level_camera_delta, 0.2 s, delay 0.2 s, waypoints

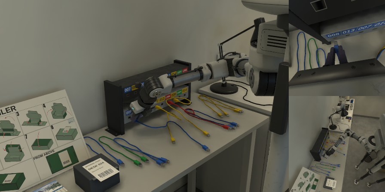R -62 610 1237, -37 82 44, 75 -1 66, 13. Camera 1457, -1 38 93, 100 3 0

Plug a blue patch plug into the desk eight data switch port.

R500500502500500500487
